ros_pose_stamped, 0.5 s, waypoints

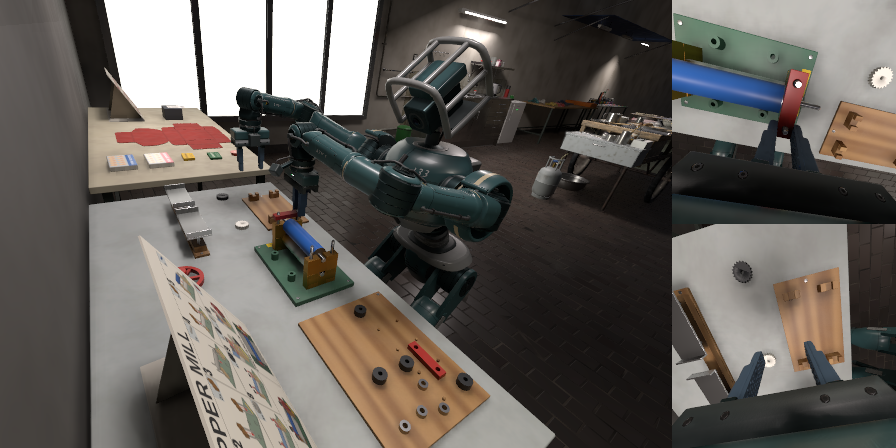R 427 -381 159, 0 -1 -100, -100 1 0, 55. L 393 -105 121, 0 0 -100, 0 -100 0, 19. Base. Camera 790 593 522, -53 -70 -48, -82 56 11
right_pose: {position: {x: 0.4266, y: -0.3805, z: 0.1594}, orientation: {x: 0.703, y: -0.711, z: 0.002, w: 0.003}}
right_gripper: {position: 0.0553}
left_pose: {position: {x: 0.3930, y: -0.1054, z: 0.1205}, orientation: {x: 1.000, y: -0.002, z: 0.001, w: 0.001}}
left_gripper: {position: 0.0191}
base: {forward: 0.0000, left: 0.0000, turn_left: 0.000}

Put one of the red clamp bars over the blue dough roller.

right_pose: {position: {x: 0.4265, y: -0.3804, z: 0.1596}, orientation: {x: 0.703, y: -0.711, z: 0.002, w: 0.003}}
left_pose: {position: {x: 0.3928, y: -0.1068, z: 0.1132}, orientation: {x: 1.000, y: -0.001, z: 0.001, w: -0.003}}
left_gripper: {position: 0.0000}
base: {forward: 0.0001, left: 0.0000, turn_left: 0.000}
